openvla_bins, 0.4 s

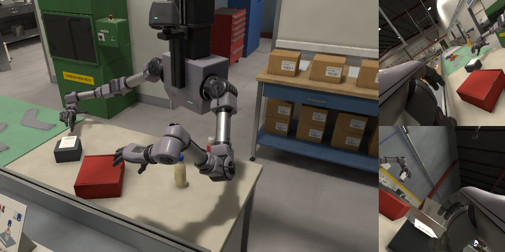R -667 5 1761, 13 88 -46, 7 -47 -88, 46, tips 15 16 124, 23 77 125, 5 77 125, -11 40 66, -27 38 59. L -212 140 1147, -35 65 67, 82 56 -12, 66, tips 15 -6 124, 24 -87 126, 5 -87 125, -14 -87 122, -36 -87 109. Base. Camera 966, -1 -87 -49

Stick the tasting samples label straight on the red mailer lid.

128 136 131 129 126 128 122 128 128 128 128 128 128 128 128 128 128 128 128 128 128 128 128 128 128 128 128 128 175 128 128 128 128 128 128 128 128 128 128 128 128 128 128 128 128 128 128
